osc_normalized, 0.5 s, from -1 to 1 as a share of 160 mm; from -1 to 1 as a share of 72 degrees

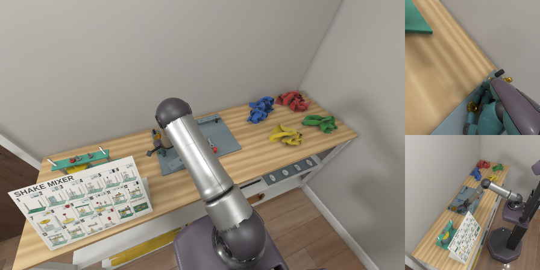R 643 143 5, 0 0 -100, 94 35 0, 8, tips 18 30 106, 18 63 107, 6 43 72, -10 40 64, -21 39 58. Base. Camera 16 126 832, 61 -25 -75, -37 -93 0

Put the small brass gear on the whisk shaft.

[-0.002, 0.000, 0.220, 0.000, 0.000, 0.000, 1.00, -0.005, 0.007, -0.005, 0.001, -0.011, -0.005, 0.000, 0.001, -0.029, 0.001, -0.001, -0.028, 0.002, 0.000, -0.018, 0.000, 0.000, 0.000]
